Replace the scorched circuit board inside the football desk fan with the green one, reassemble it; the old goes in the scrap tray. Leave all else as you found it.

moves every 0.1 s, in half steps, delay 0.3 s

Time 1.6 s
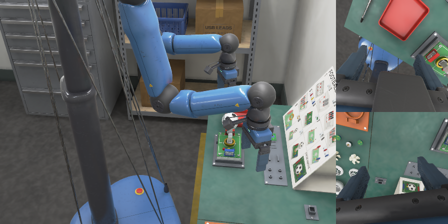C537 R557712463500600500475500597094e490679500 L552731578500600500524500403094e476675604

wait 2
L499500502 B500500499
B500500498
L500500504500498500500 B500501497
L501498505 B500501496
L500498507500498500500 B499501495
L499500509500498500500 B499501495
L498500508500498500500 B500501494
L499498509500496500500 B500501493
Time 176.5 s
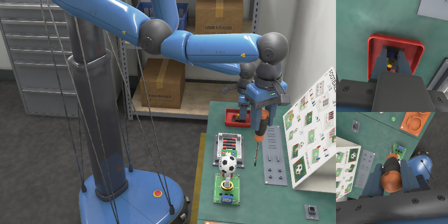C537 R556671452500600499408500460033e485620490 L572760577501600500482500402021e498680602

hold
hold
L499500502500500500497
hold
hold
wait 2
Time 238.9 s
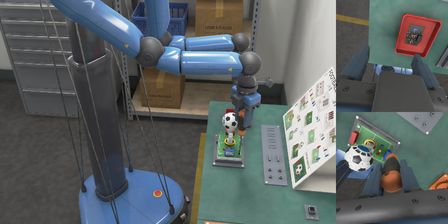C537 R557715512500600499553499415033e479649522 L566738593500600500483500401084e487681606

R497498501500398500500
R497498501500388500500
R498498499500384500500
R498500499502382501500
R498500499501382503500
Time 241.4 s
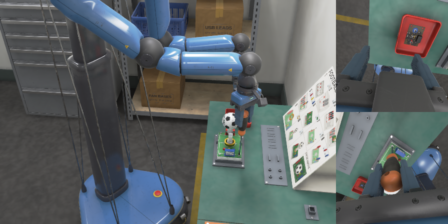C537 R558715511500600500413500451033e479649521 L566738593500600500483500401084e487681606

R499510497501618498500
R499510497501618498500
R500510500500620500500
R499510502498620499500
R497510501499618497500
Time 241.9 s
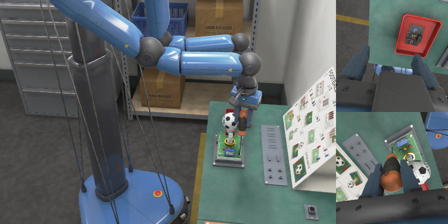C537 R557715511500600500417500556033e479649521 L566738593500600500483500401084e487681606

R498510499499618497500
R500510500501618498500
R500512500501618498500
R500512500501620498500
R500512500500618500500
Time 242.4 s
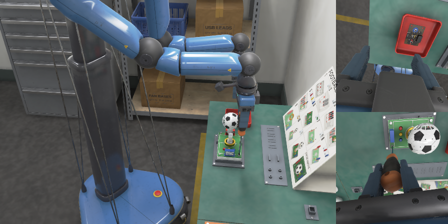C537 R557715511500600500514500599033e478649521 L566738593500600500483500401084e487681606

R500512500500618500500
R500512500498618499500
R499512502499618497500
R500512500499618497500
R500512500501618498500
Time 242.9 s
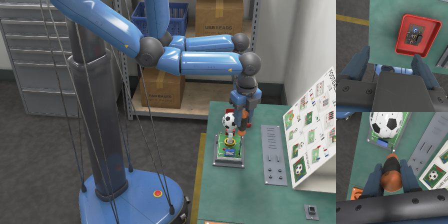C537 R557715512500600500596500530033e479649521 L566738593500600500483500401084e487681606

R503512499501618498500
R503512499501610498500
R500512500500568500500
R500512500501524498500
R500512500501506498500
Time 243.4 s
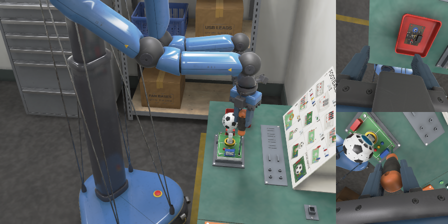C537 R557715512500600500569500428033e479649522 L566738593500600500483500401084e487681606

hold
hold
R500502500501490498500
R500492500501476498500
R500490500500448500500
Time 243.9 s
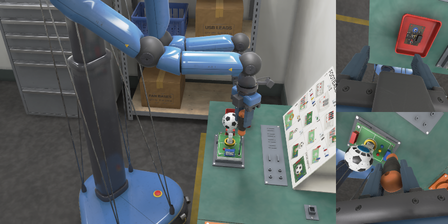C537 R558715512500600499553500415033e479648522 L566738593500600500483500401084e487681606

R498494499500418500500
R496498500500398500500
R497498501500388500500
R498498499500384500500
R498500499500384500500
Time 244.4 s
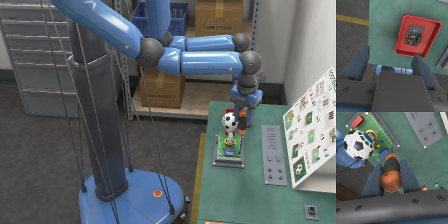C537 R558714512500600500587500451033e478649522 L567738593500600500483500401084e487681606

R498500499500384500500
R498500499499384502500
R498500499499384502500
R500498500500384500500
R501498498500382500500
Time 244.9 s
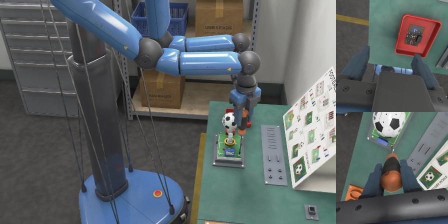C537 R557714511501600500583500556033e477650522 L566738593500600500483500401084e487681606

R501500498500382500500
R501500498500382500500
R501498498500384500500
R500498500499384502500
R502498501499382502500
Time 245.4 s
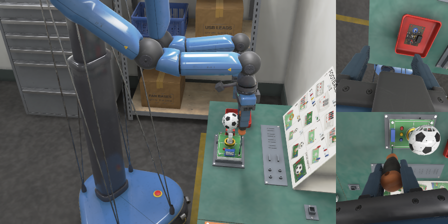C537 R557714511500600500486500599033e478650521 L566738593500600500483500401084e487681606

R502498501500382500500
R502500501501384498500
R500500500500384500500
R500498500500382500500
R501498503500382500500
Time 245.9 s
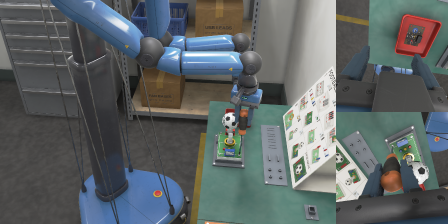C537 R558714511500600500405500530033e479649521 L566738593500600500483500401084e487681606

R501500503500400500500
R499510502500484500500
R498516499500570500500
R501512498499608497500
R499512497499618497500
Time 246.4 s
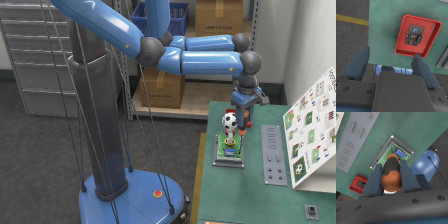C537 R558715511500600500421500439033e479649521 L566738593500600500483500401084e487681606

R499512497499620497500
R499512497501618498500
R500512500500618500500
R500512500498618499500
R497512501499618497500
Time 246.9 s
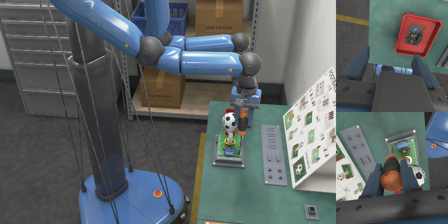C537 R557715511500600500407500536033e479648521 L566738593500600500483500401084e487681606

R498512499499618497500
R498512499499618497500
R500512500501620498500
R500512500501620498500
R500512500500618500500
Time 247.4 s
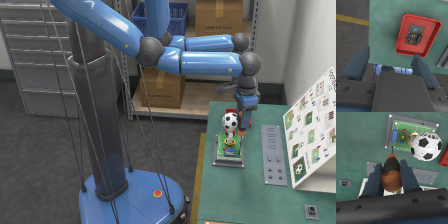C537 R557715511500600500492500600033e479649521 L566738593500600500483500401084e487681606

R499512502498618499500
R499512502498618499500
R500512500499620497500
R500512500501618498500
R500512500501618498500
